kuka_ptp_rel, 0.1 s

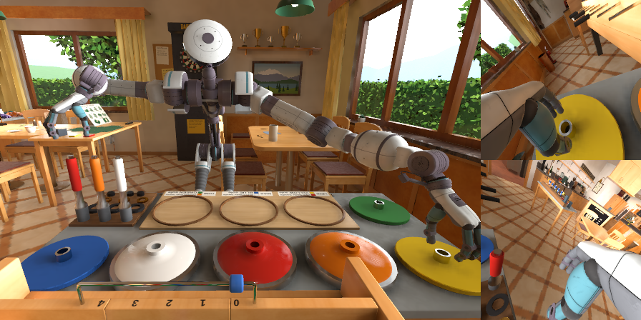R joints 100 101 -63 136 -119 92 -91, 489 -543 325, 0 0 -100, 58 -82 0, 84, tips 21 6 153, 30 110 154, 6 110 154. L joints 85 47 -29 36 52 -53 -5, 883 770 68, -1 0 -100, -94 -33 1, 55, tips 21 -20 153, 30 -96 155, 6 -96 154. Torso joints 405. Base. Camera 1447 151 505, -96 2 -29, 1 100 1

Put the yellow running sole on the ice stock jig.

R: PTP_REL {A1 0.01, A2 0.05, A3 -0.01, A4 0.02, A5 0.01, A6 -0.04, A7 -0.01}
R: GRIP(83.4)
L: PTP_REL {A1 -0.26, A2 -0.18, A3 0.10, A4 -0.30, A5 0.06, A6 0.44, A7 -0.19}
L: GRIP(54.3)
L: SET_thumb({thumb_x 0.0, thumb_y -1.0, thumb_z 0.0})
L: SET_index({index_x 0.0, index_y 1.1, index_z 0.0})
L: SET_middle({middle_x 0.0, middle_y 1.2, middle_z 0.0})
